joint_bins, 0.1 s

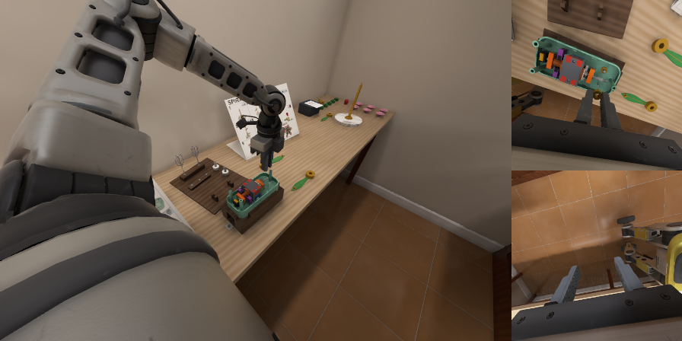R joints 103 56 -76 124 -69 106 -17, 328 -201 345, 0 0 -100, -100 0 0, 60. L joints -47 130 24 104 -68 57 -50, 426 335 187, 0 1 -100, 99 15 0, 14. Torso joints 469. Base. Head 45 42. Camera 99 59 549, 52 53 -67, 71 -71 0

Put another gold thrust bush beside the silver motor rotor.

128 129 128 128 128 128 128 139 119 132 129 125 126 120 131 0 128 128 128 128 128 128
